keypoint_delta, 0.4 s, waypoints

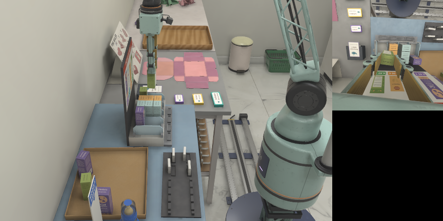R -58 640 1285, 0 100 -3, -11 -3 -99, 44. Camera 914, 0 56 83, 100 0 0

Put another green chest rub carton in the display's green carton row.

R498519527495498502507502510
